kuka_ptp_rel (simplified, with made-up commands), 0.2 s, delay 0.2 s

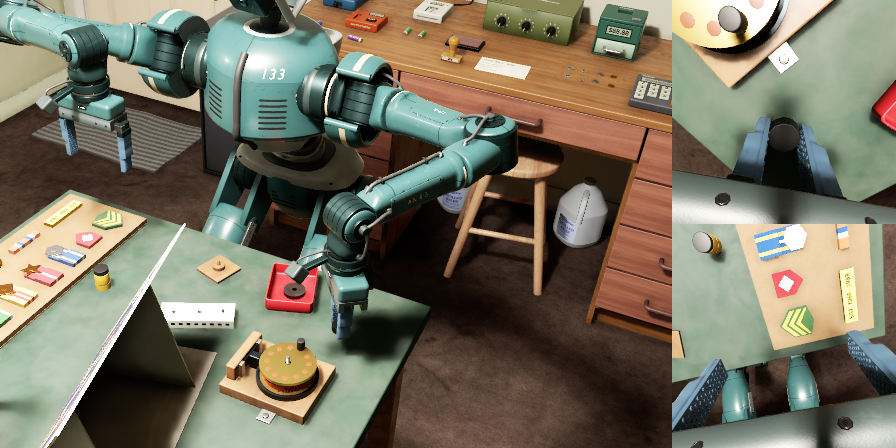R joints 115 42 -91 110 -67 98 -110, 390 -147 961, 0 0 -100, 0 -100 0, 110. L joints 116 66 -119 99 99 -83 160, 454 371 833, 1 0 -100, -77 -64 -1, 26. Torso joints 243. Base. Camera 1350 741 1707, -75 -33 -57, -43 90 5

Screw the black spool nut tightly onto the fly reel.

R: PTP_REL {A1 -0.14, A2 0.04, A3 -0.09, A4 0.10, A5 -0.15, A6 -0.15, A7 0.01}
L: PTP_REL {A1 -0.49, A2 -6.27, A3 0.18, A4 -7.59, A5 2.33, A6 -0.46, A7 2.51}
L: GRIP(18.0)
SET_torso({t1 1.4})
